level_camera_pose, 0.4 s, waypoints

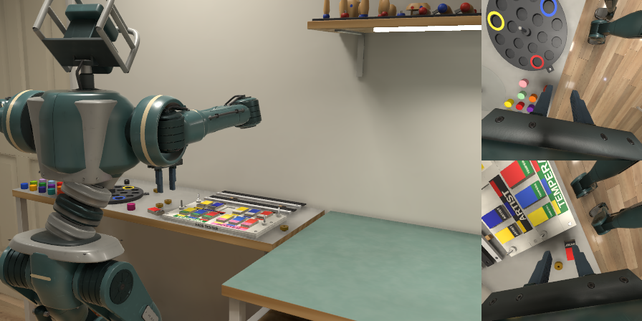R -244 422 1658, 2 100 0, -70 1 -71, 40. L -624 353 1814, 0 100 0, -44 0 -90, 35. Base. Camera 514, 0 19 98, 100 -1 0
R439605664502600500430501429040 L344588703500600500456500410035 B500500500

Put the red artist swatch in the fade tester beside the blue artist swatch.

R430613669501600500426501433040
